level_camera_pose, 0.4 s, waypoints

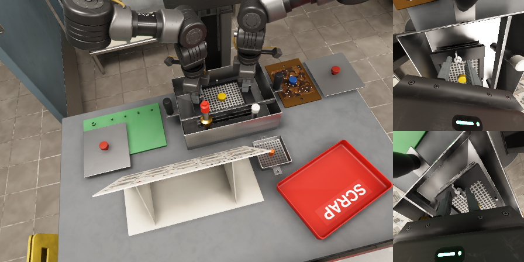R -65 767 588, 0 100 0, 23 0 97, 32. L 101 764 624, -1 100 0, -17 0 -99, 32. Base. Camera 865, -8 86 50, 100 9 0
R484692397500600500523500597032 L525691406499600500483500401032 B500500500

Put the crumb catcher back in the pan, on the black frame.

R473675392500600500517500599048 L539680393499600500494500400032
